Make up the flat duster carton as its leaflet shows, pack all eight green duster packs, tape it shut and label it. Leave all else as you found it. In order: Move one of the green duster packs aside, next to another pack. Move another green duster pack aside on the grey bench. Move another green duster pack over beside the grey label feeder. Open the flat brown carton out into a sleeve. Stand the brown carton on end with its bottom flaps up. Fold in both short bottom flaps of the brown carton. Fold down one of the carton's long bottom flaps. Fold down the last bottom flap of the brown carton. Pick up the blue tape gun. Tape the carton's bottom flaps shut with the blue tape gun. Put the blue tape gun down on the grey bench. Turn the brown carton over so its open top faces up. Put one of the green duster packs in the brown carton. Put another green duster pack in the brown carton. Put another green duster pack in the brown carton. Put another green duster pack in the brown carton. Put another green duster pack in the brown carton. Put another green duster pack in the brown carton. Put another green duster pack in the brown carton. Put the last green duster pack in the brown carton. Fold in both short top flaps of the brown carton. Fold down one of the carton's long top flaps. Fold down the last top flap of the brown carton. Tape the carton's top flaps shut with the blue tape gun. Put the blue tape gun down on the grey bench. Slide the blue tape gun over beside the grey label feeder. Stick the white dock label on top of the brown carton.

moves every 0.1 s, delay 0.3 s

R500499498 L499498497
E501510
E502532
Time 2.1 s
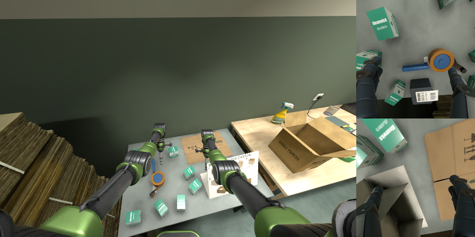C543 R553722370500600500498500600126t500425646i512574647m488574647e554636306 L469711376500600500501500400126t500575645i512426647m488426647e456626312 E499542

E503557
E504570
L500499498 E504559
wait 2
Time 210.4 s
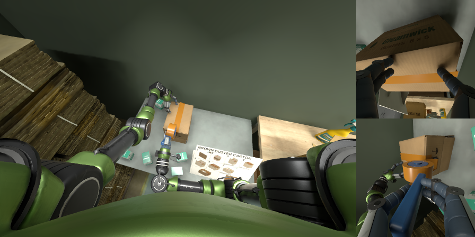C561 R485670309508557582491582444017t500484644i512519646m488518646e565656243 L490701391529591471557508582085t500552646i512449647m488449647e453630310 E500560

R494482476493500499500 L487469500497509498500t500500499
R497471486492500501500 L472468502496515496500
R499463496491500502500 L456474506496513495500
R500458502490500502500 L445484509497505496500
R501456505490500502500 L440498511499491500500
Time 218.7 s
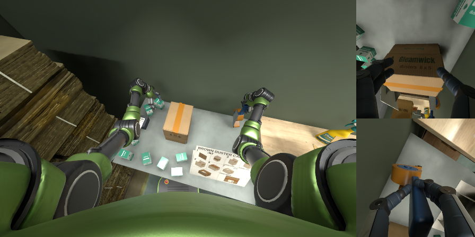C561 R629690378518598497532491406008t500485645i512505644m488516646e581641288 L458695395533591474540512591085t500551645i512449647m488449647e439631307 E500560

hold
Ri500499500
R499498499501500499500
R499498499
hold
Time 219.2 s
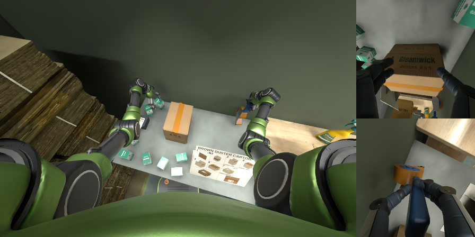C561 R639691384515599504525500403008t500485645i512505643m488516645e588636292 L458695395533591474540512591085t500551645i512449647m488449647e439632307 E500560

hold
hold
R497496499 L498499498
R496496499 L497499497
Rt500521489i500501500
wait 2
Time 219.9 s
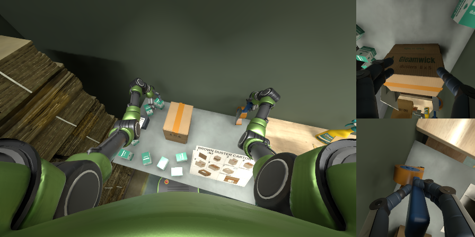C561 R639691384515599504525500403008t500485645i512505644m488516645e587636291 L458695395533591474540512591085t500551645i512449647m488449647e439631307 E500560

hold
R499497499
hold
hold
hold
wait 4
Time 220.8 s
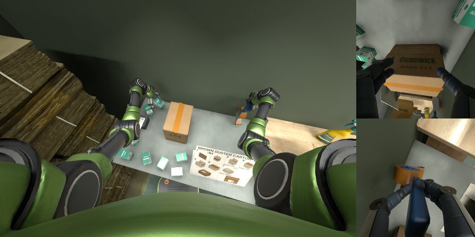C561 R639691384515599504525500403008t500486645i512505644m488516645e587636291 L457695395533591474540512591085t500551645i512449647m488449647e439632307 E500560

hold
hold
Ri500501501
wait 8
R497508498502500494500
R494518497503500489500
R485523495503500489500
R475520493503500492500
R464516489502500497500t500522488i500502501
R456513487501500501500
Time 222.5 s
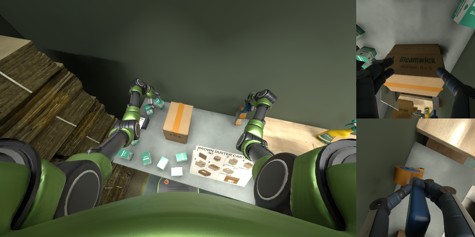C561 R639693383520598505525500403008t500486645i512506644m488516645e585638290 L457695395533591474540512591085t500551645i512449647m488449647e439632307 E500560

R452513486500500503500
R451515485499500505500
R452521485499500505500
R453524486499500506500
R455528487499500506500
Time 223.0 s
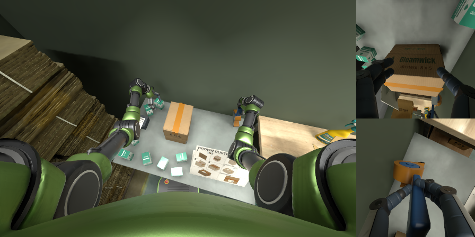C561 R624701380524597507525500403008t500486644i512507645m488517645e576645283 L458695395533591474540512591085t500551645i512449647m488449647e439632307 E500560

R457531487499500506500
R459536486498500507500
R463538487498500507500
R465540488498500507500
R468541490499500507500t500521489m500473486
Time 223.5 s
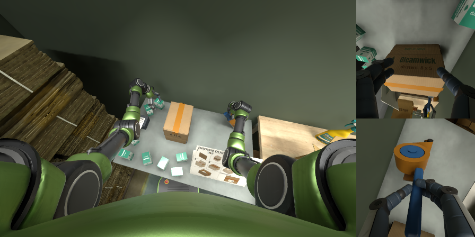C561 R607710376518598505526500403009t500486644i512507644m488517646e569650276 L458695395533591474540512591085t500551645i512449647m488449647e440632307 E500560

R469543490499500507500
R472544491499500507500i500502503
R476544492499500506500i500489494m500482494
R479543493499500505500
R485540494499500505500 L500499499
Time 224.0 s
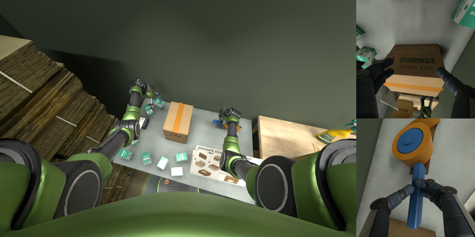C561 R593727371510600502526500403005t500489643i512507645m488514644e565651273 L458695395533591474540512591085t500551645i512449647m488449647e439632307 E500560

R489535496
R492530497500500504500t500516493i500497499m500478491
R493527497500500503500
R495519498499500503500
hold
